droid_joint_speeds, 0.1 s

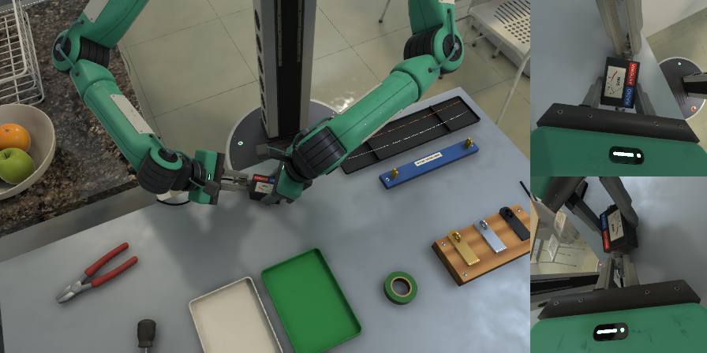R joints 16 53 -28 98 -79 76 -35, 492 -285 908, -7 74 -67, 75 -40 -53, 17. L joints 53 -6 -69 65 -109 77 -58, 527 -226 900, -24 -44 -86, -88 48 0, 49. Torso joints 746. Camera 1005 -329 1740, -52 10 -85, 26 96 -4

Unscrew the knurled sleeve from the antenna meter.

[-0.27, 0.22, 0.07, 0.54, -0.59, -0.62, -0.08, 1.00, 0.00, 0.00, 0.00, 0.00, 0.00, 0.00, 0.00, 0.64, -0.001]
